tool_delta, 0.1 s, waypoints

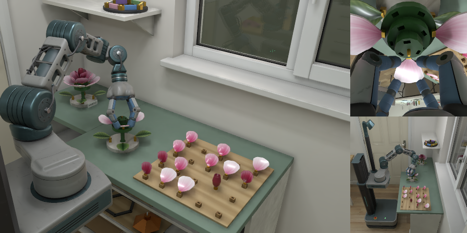R -166 639 1134, 14 85 -51, 83 -38 -41, 51, tips 0 -33 157, 34 0 157, 0 37 157, -36 0 157. Base. Camera 771, 2 47 88, 100 -4 0

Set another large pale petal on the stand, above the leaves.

R503496508503501498485t500506498i492498498m502492498r508498498 B500500500
